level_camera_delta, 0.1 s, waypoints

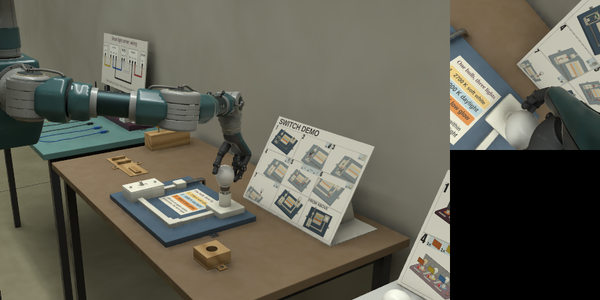R -4 563 1516, -36 88 -32, 65 48 59, 69, tips 15 4 124, 24 88 125, 7 89 125, -10 40 66, -21 39 60. Base. Camera 688, 0 31 95, 100 1 0

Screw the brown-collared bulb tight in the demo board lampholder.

R499500500501402500501t500499500i500499500m500500500r500500500l500500500 B500500500
